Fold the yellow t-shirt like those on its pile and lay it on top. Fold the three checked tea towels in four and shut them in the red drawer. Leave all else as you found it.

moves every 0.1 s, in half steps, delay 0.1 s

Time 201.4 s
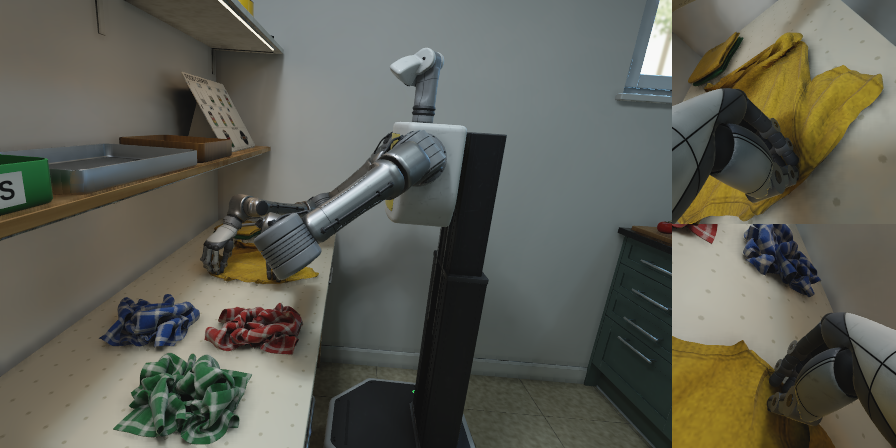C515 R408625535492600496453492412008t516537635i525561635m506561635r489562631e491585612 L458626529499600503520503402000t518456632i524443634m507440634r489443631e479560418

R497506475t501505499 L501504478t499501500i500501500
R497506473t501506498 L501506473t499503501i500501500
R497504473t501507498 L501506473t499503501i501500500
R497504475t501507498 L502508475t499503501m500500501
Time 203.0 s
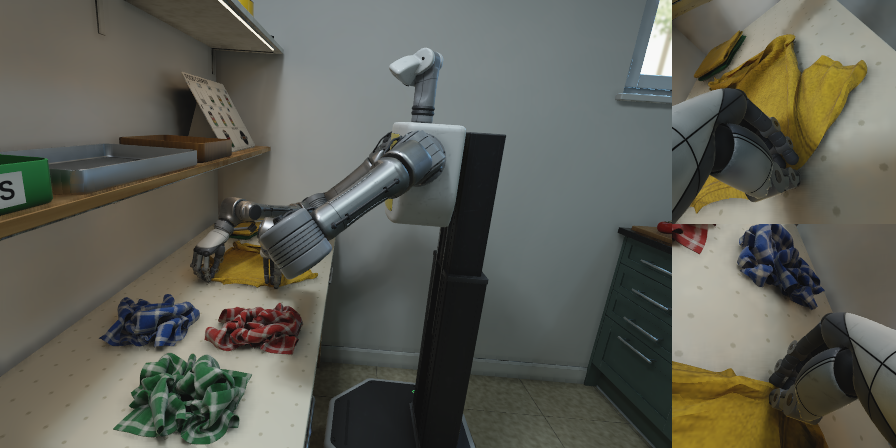C515 R405625522492600496453493412002t517543633i525561635m506561635r489563631e487583601 L459625518500600505520505402005t517461635i524441634m507439635r489437631e484555409

Rt499495501i500501500m500502500r500501500 L503498501t500501500i500496501m500498500r500499500
R501494502500498500500t498490501i500505500m500505500r500504500 L502492499500502500500t499505499i501494500m500494499r500496500
R503486501500496500500t498485501i500508500m500508500r500508500 L500486500500504500500t499508499i501492500m500491499r500492500
R503478501500494500500t497483500i500510500m500510500r500510500 L498480501498506501500t498510500i500490500m500490500r500490500
R504474500501492497500i500511500m500511500r500511500 L498476501498508501500t498511500i500489500m500490501r500489500
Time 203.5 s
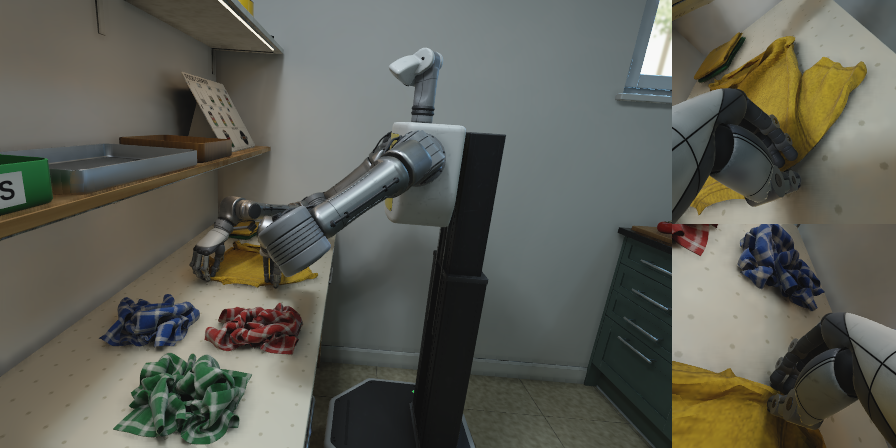C515 R405624522493600496455493411016t516534634i525566635m506566635r489567631e487583602 L458624518500600505519505402015t516465634i525434635m507433634r489433631e483553409

R504476500501490497500t499493499i500511500m500510500r500510500 L498476501498510501500t498510500i500489500m500491501r500490500
R504480500501490497500 L496480502498510501500
R505486502501490497500t500499500 L495486502498508501500
R507494501501490497500 L495494502m500499500
